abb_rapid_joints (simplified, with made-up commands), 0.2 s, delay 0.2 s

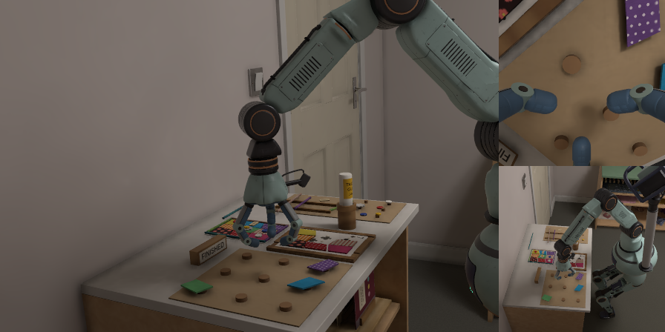R joints -29 26 98 -6 48 -73, 419 241 861, -3 -1 -100, -27 96 0, 49, tips 0 -33 133, 29 16 133, -28 16 133. Torso joints 194. Base. Camera 51 1199 1253, 38 -90 -22, -93 -37 -7
MoveAbsJ [-28.7,25.9,98.4,-6.1,48.3,-72.9], v10, fine, tool0;
g_MoveTo 49.4;
Set_thumb [0.0,-32.7,133.2];
Set_index [28.5,16.2,133.3];
Set_middle [-28.4,16.1,133.4];
Set_torso [194.1];
Set_base [0.0,0.0,0.0];

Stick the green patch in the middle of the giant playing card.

MoveAbsJ [-33.3,40.7,70.6,-6.5,60.2,-62.7], v600, fine, tool0;
g_MoveTo 49.3;
Set_thumb [0.0,-32.6,132.8];
Set_index [28.5,16.1,133.4];
Set_middle [-28.5,16.0,133.5];
Set_base [0.0,0.2,0.0];
